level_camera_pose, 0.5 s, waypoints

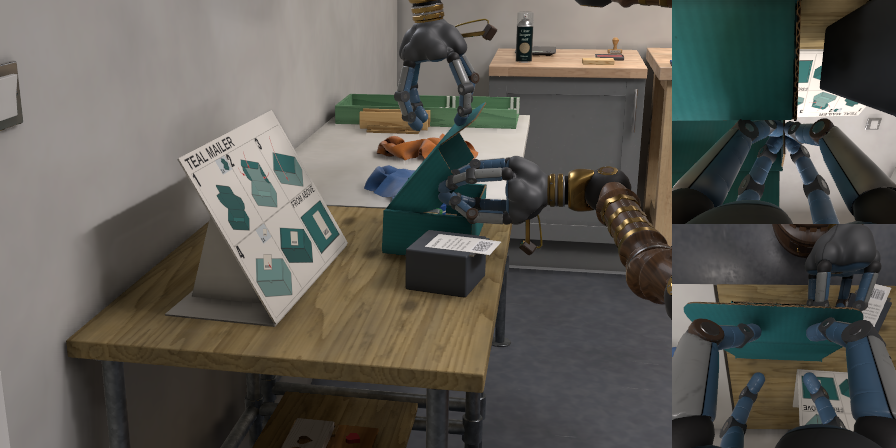R 195 345 1825, 14 99 -3, -83 10 -54, 93, tips 0 -56 179, 55 0 178, 0 57 179, -57 0 179. L 198 465 1715, -97 5 23, -13 70 -70, 2, tips 0 11 178, 12 0 178, 1 -11 178, -10 1 177. Base. Camera 600, 0 29 96, 100 2 0
R549586706514599497417510446093t500500500i500500500m500500500r500500500 L550616679403505523487570430002t500500500i500500500m500500500r500500500 B500500500

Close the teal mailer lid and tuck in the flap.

R551597706514599497417510446095t500498500i504499501m500501500 L549616679403505523487570430000t501477485i471509478m495531477r529494478
